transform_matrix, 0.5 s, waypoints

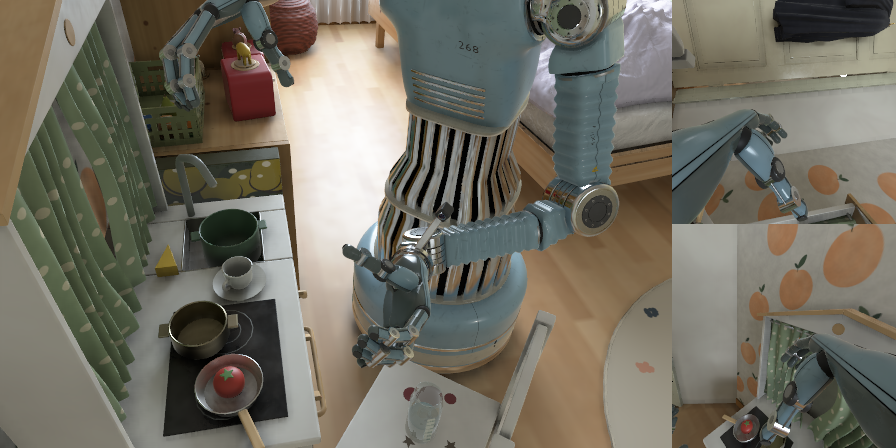R 567 -95 676, 23 47 -86, 95 -31 8, 108, tips 16 23 126, 25 155 127, 7 155 127, -11 156 122, -28 156 103. L 621 129 488, 59 -56 58, -71 -70 5, 108, tips 16 -23 126, 25 -155 127, 6 -155 127, -11 -156 122, -28 -156 103. Camera 984 345 961, -62 -44 -65, -58 82 0
right matrix: 0.226 0.948 0.225 0.567 0.830 -0.309 0.465 -0.095 0.510 0.082 -0.856 0.676; gripper: 0.108; thumb: 0.016 0.023 0.126; index: 0.025 0.155 0.127; middle: 0.007 0.155 0.127; ring: -0.011 0.156 0.122; little: -0.028 0.156 0.103
left matrix: -0.374 -0.713 0.593 0.621 0.444 -0.699 -0.561 0.129 0.814 0.054 0.578 0.488; gripper: 0.108; thumb: 0.016 -0.023 0.126; index: 0.025 -0.155 0.127; middle: 0.006 -0.155 0.127; ring: -0.011 -0.156 0.122; little: -0.028 -0.156 0.103

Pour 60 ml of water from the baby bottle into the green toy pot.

right matrix: 0.227 0.948 0.225 0.567 0.830 -0.309 0.465 -0.095 0.510 0.082 -0.856 0.676
left matrix: -0.246 -0.216 0.945 0.536 0.151 -0.971 -0.183 0.182 0.957 0.098 0.271 0.362
